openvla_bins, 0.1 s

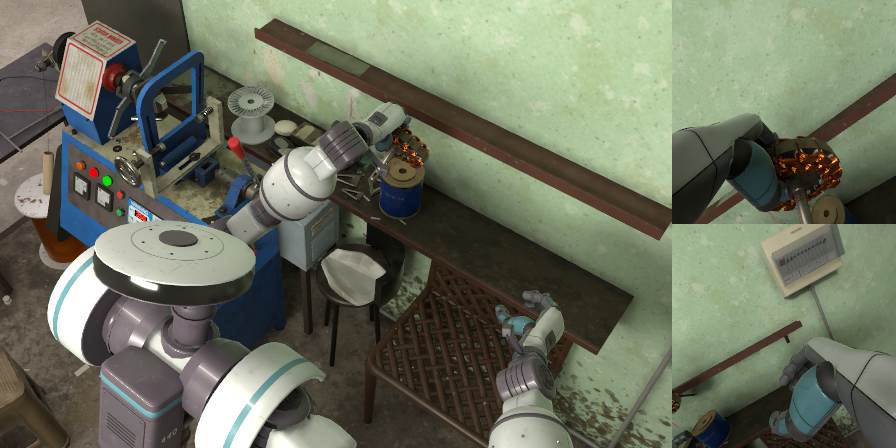R 381 173 1642, -31 -29 90, 92 -32 21, 45, tips 22 25 153, 30 91 155, 6 91 154. L 141 -211 1883, 21 21 95, -52 85 -7, 17, tips 20 -39 151, 30 -76 153, 7 -77 153. Camera 1699, 0 -64 -77

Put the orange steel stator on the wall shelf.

128 128 128 128 128 128 97 128 128 128 128 128 128 128 128 128 143 138 138 129 133 125 4 129 128 128 128 128 128 128 128 128
